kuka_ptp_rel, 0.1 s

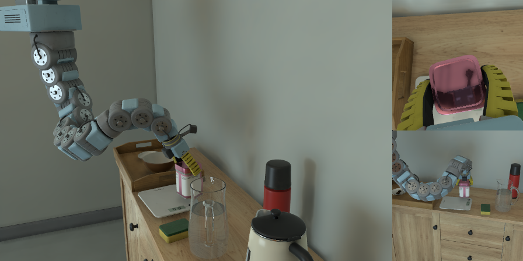R joints -21 10 29 27 85 -35 -30, 610 207 140, 11 47 -88, 98 -20 1, 78. Torso joints 256. Base. Camera 1507 -680 654, -67 69 -28, 72 69 -2

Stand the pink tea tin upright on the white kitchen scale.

PTP_REL {A1 1.64, A2 -0.37, A3 1.11, A4 0.58, A5 4.41, A6 0.15, A7 -2.41}
GRIP(67.9)
